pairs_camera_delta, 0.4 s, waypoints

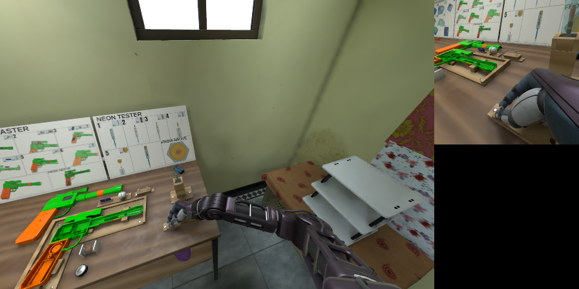R -166 278 517, -61 79 7, -57 -50 66, 0, tips 13 31 105, 14 46 105, 6 36 58, -8 34 52, -18 34 47. Base. Camera 560, 0 -80 -60

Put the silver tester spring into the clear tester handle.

position x=+5 y=-62 z=-41 thumb thumb_x=+1 thumb_y=+5 thumb_z=-2 index index_x=+1 index_y=-5 index_z=-2 middle middle_x=+0 middle_y=+0 middle_z=+0 ring ring_x=+0 ring_y=+1 ring_z=-1 little little_x=+0 little_y=+0 little_z=-1 | base forward=+0 left=+0 turn_left=+0.0
